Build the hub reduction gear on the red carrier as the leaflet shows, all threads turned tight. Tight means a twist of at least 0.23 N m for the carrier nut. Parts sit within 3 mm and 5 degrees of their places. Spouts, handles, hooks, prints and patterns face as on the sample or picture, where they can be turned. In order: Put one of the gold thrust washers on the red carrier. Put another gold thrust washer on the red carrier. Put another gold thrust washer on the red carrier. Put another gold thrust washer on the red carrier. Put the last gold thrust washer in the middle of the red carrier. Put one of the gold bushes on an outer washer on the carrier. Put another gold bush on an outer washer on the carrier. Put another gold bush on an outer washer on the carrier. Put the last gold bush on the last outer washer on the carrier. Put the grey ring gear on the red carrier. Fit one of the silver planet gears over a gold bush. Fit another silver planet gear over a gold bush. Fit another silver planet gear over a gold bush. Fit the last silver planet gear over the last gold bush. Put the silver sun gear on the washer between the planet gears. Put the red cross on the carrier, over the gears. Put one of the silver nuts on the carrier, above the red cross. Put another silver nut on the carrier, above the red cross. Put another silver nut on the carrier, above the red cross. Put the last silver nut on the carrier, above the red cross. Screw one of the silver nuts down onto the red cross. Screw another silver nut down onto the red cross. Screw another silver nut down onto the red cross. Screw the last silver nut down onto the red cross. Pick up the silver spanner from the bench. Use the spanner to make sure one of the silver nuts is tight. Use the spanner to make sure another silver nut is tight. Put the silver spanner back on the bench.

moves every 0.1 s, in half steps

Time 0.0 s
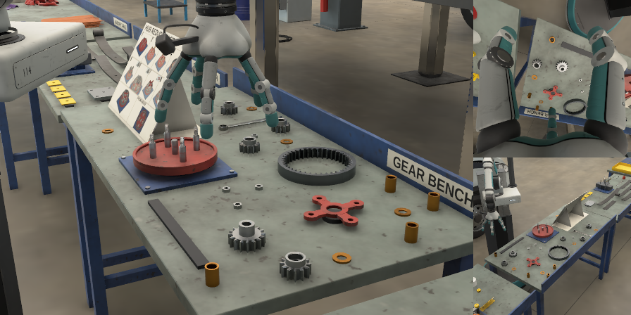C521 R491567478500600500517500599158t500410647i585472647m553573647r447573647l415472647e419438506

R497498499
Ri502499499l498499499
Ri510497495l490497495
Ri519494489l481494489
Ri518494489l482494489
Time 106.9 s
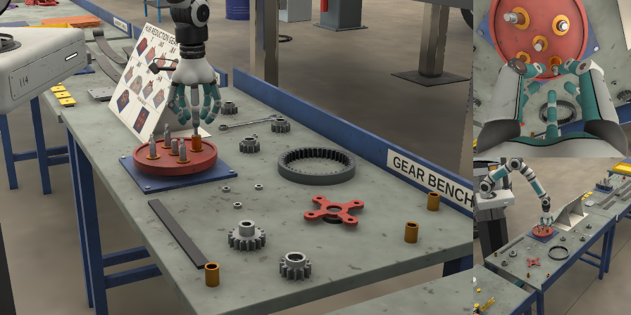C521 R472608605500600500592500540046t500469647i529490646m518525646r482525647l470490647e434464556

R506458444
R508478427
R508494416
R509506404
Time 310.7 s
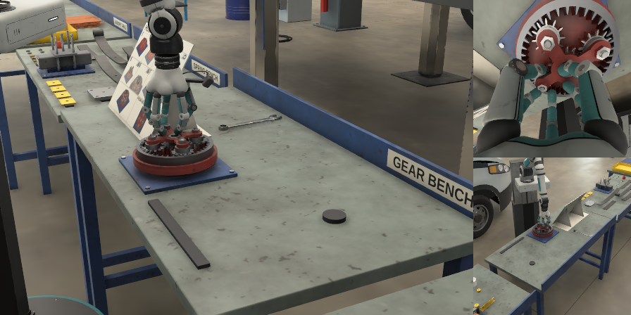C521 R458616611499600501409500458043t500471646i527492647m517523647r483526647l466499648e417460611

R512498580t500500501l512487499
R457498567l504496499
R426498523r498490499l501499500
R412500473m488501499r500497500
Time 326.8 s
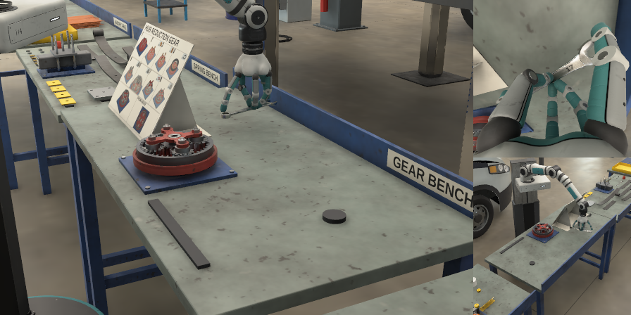C521 R508624680500600500570500429007t500489645i590471645m506511646r494510646l411471645e431501648

R494484473500476500500
R494486473500478500500
R494488472500478500500
R494488473500478500500
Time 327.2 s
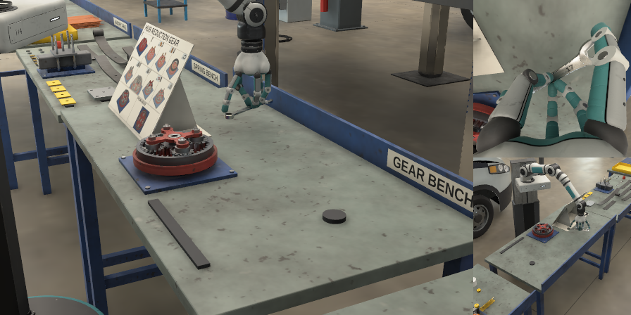C521 R508621674500600500582500442007t500489645i590471645m506511646r494510646l411471645e431497646

R494488473500478500500
R494488473500478500500
R494490473500476500500
R494492473500476500500
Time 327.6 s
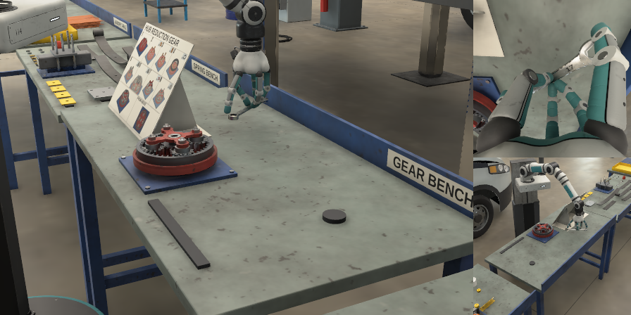C521 R507620669500600500590500457007t500489645i590471645m506511646r494510646l411471645e431493643

R494490473500478500500
R495490475500478500500
R494492476500478500500
R495490475500476500500
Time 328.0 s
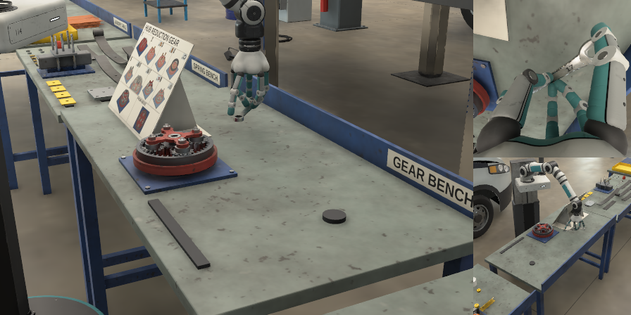C521 R506619664500600500596500471007t500489645i590471645m506511646r494510646l411471645e431490640

R494490473500476500500
R495490475500478500500
R494492476500478500500
R495490475500478500500
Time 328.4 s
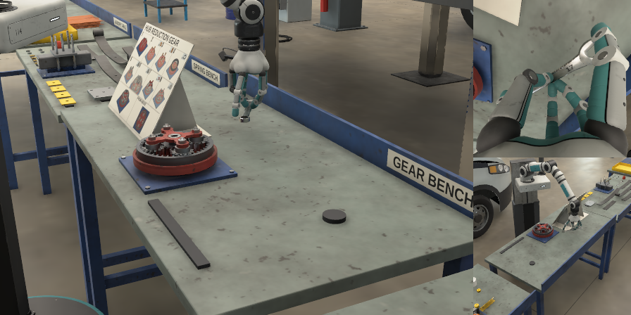C521 R506617659500600500599500488007t500489645i590471645m506511646r494510646l411471645e430488638

R495490475500478500500
R494490476500476500500
R494492476498476501500
R495492475500478500500
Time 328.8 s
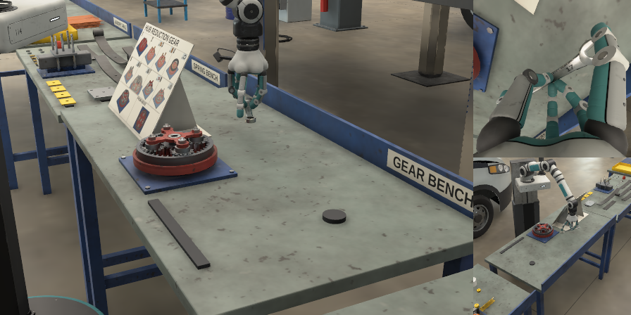C521 R505616654500600500600500506007t500489645i590471645m506511646r494510646l411471645e430485635

R495492475500478500500
R494490476500478500500
R494490476500476500500
R495492475500478500500
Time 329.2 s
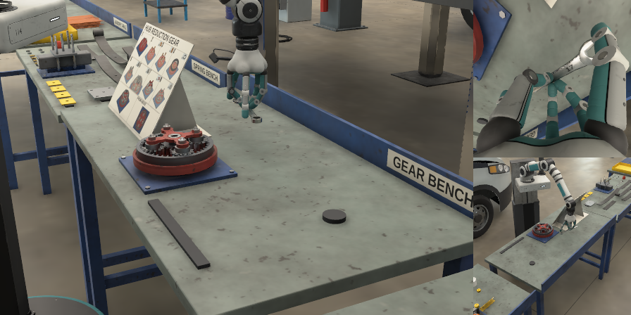C521 R504614649500600500597500525007t500489645i590471645m506511646r494510646l411471645e430483633

R495492475500478500500
R495490475499476498500
R495490478499476498500
R494490476500478500500
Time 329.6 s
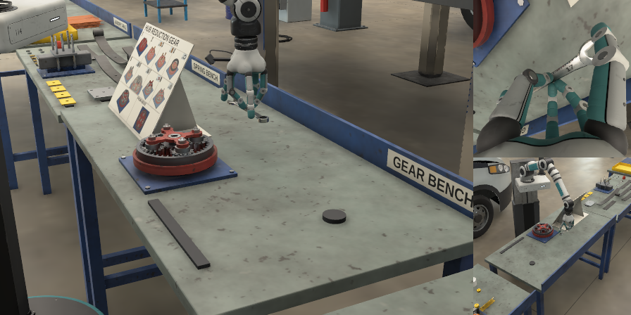C521 R504613644501600500591500542007t500489645i590471645m506511646r494510646l411471645e429481630

R495492475500478500500
R495492475500478500500
R494490476500478500500
R494490476500478500500
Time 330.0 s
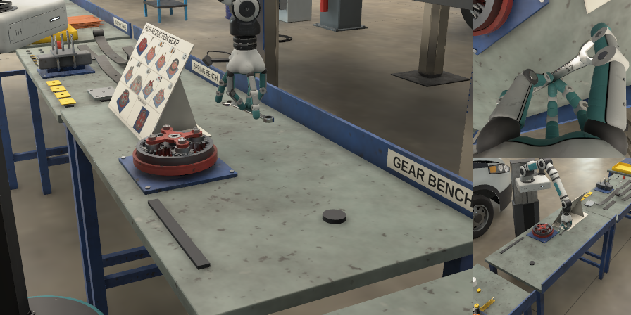C521 R503612639500600500583500556007t500489645i590471645m506511646r494510646l411471645e429479628

R495490475500476500500
R494492473500476500500
R494492473500478500500
R495490475500478500500
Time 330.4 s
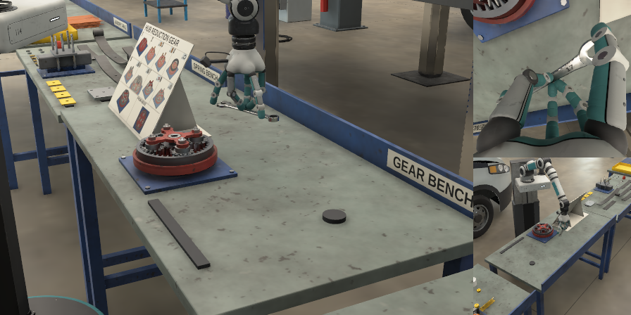C521 R502611634500600500572500570007t500489645i590471645m506511646r494510646l411471645e428477625

R495490475500478500500
R494490473500478500500
R494492473500476500500
R494492473500476500500
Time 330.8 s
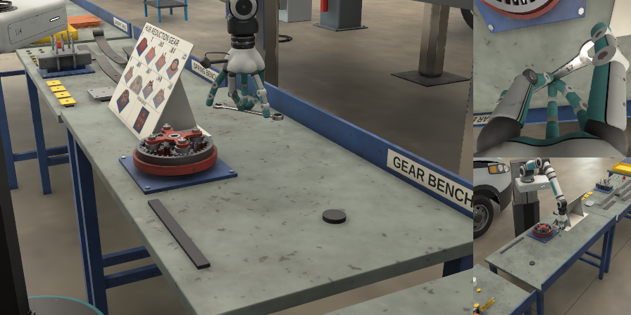C521 R501609628500600500559500581007t500489645i590471645m506511646r494510646l411471645e428476622

R494492473500478500500
R494490473500478500500
R494490472500478500500
R495492471499478498500
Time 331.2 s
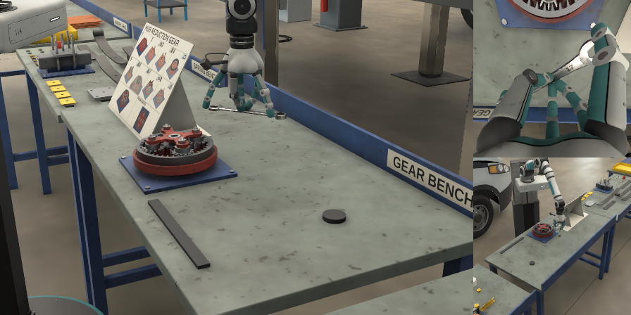C521 R501608623500600500544500590007t500489645i590471645m506511646r494510646l411471645e427474619

R495494471499476498500
R494494472498478501500
R494496481500488500500
R496496493500496500500
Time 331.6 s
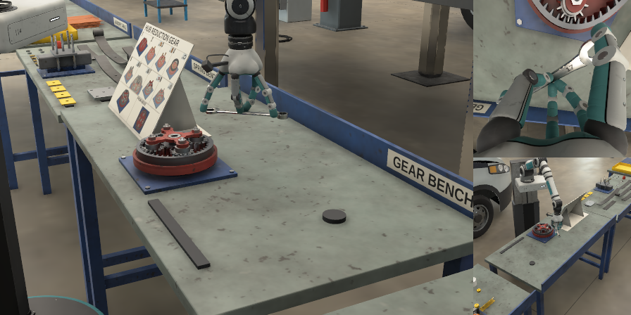C521 R500608617500600500531500595007t500489645i590471645m506511646r494510646l411471645e426473617

hold
hold
hold
hold
R499498498
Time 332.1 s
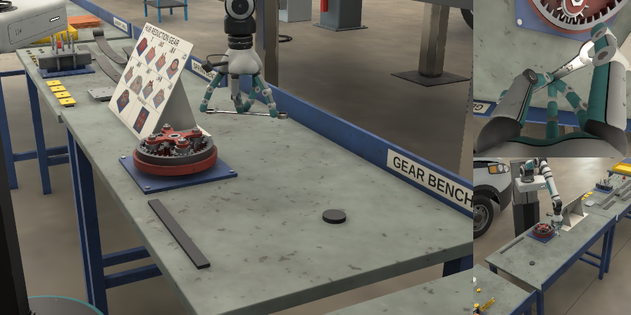C521 R500607618500600499530501595007t500489645i590471645m506511646r494510646l411471645e426473617

R499500498
hold
hold
hold
R496496484500490500500
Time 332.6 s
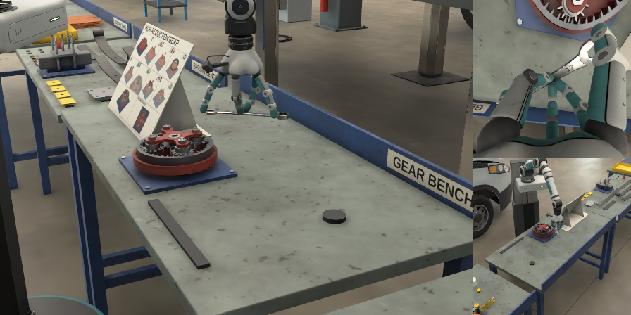C521 R500608618500600499530501595007t500489645i590471645m506511646r494510646l411471645e427474617

R494498472500480500500
R493502467502476499500
R494506469502478499500
R495514471500484500500
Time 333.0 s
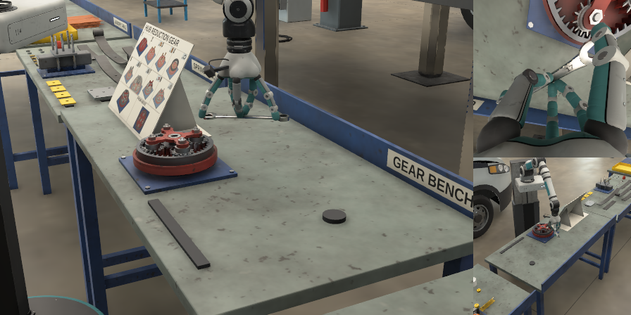C521 R499609612500600500515500599007t500489645i590471645m506511646r494510646l411471645e427474613

R495522475498488501500
R495524482
R497518490
R496510497
